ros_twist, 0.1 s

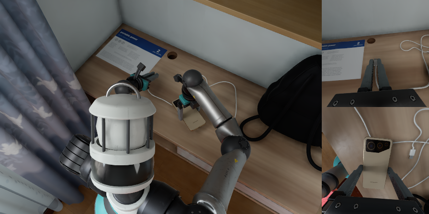R 427 60 54, -2 0 -100, 89 -46 -2, 74. L 510 288 55, 82 -1 -57, -1 -100 0, 10. Camera -70 -190 1073, 39 31 -87, 55 -84 -5

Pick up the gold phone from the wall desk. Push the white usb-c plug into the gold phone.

right_twist: {linear: {x: 0.000, y: 0.010, z: 0.010}, angular: {x: -0.04, y: -0.06, z: -0.68}}
right_gripper: {position: 0.064}
left_twist: {linear: {x: -0.060, y: -0.039, z: 0.017}, angular: {x: 0.03, y: -0.01, z: -0.31}}
left_gripper: {position: 0.000}
